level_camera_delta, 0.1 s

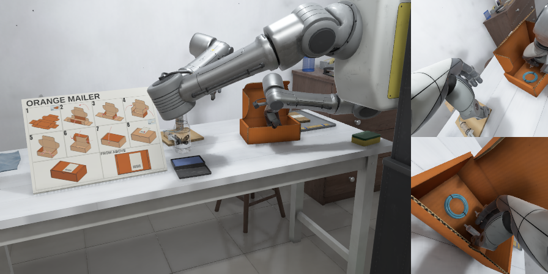R 281 488 1457, 33 94 -10, -14 15 98, 26, tips 15 30 135, 25 73 135, 7 71 135, -12 72 131. L 29 300 1400, 3 99 13, -19 14 -97, 59, tips 12 -13 134, 25 -88 135, 7 -88 135, -12 -89 131. Base. Camera 1263, -1 32 95, 100 3 0

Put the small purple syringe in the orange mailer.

R500494501501500504506t499497499i501505501m500503500r500504500 L500500500500500500499t500500500i500500500m499500500r500500500 B500500500
